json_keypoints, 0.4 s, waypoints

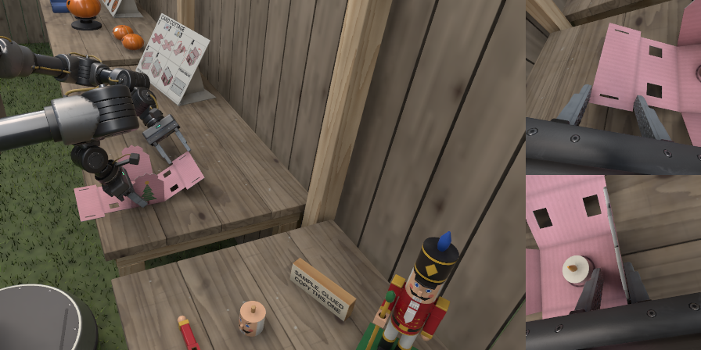R 477 6 17, 57 12 -81, 22 -98 1, 31. L 599 159 68, 51 -62 -60, -84 -19 -51, 62. Base. Camera 513 -1007 819, 26 78 -57, 97 -24 10
{"right": {"points": [408.4, -8.6, 114.7, 470.9, 30.7, 16.8, 482.1, -18.8, 17.3]}, "left": {"points": [538.6, 233.3, 140.1, 564.8, 151.4, 46.9, 633.8, 167.1, 88.7]}, "base": [0.0, 0.0, 0.000]}

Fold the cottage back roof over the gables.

{"right": {"points": [410.2, -7.6, 108.6, 471.8, 30.6, 9.7, 483.1, -19.1, 10.6]}, "left": {"points": [558.8, 237.2, 133.5, 562.9, 151.3, 35.9, 653.6, 171.5, 73.4]}, "base": [-0.1, 0.0, 0.000]}
